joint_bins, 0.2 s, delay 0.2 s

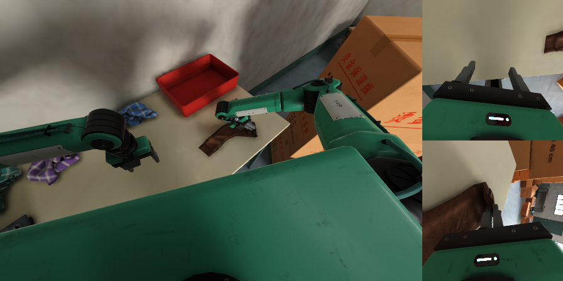R joints 68 35 -106 90 -119 115 81, 502 -345 36, -25 -76 -60, -20 -57 80, 4. L joints 76 49 -86 141 79 -93 101, 350 167 209, -1 0 -100, 15 -99 0, 79. Torso joints 710. Base. Head -14 60. Camera 120 -16 683, 48 -12 -87, -25 -97 0

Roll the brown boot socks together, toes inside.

130 127 125 127 130 126 129 4 128 128 128 128 127 128 128 184 129 128 128 128 128 128
